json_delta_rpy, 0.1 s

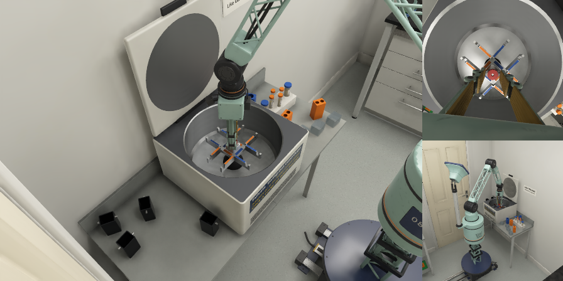R 277 -664 235, 0 0 -100, -82 -57 0, 46. Base. Camera 875 -159 1167, -45 -46 -77, -66 74 -6

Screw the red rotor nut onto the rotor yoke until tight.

{"arm": {"position": {"x": 0.0, "y": 0.0, "z": -0.5}, "rotation": {"roll": 0.0, "pitch": 0.0, "yaw": 7.7}}}
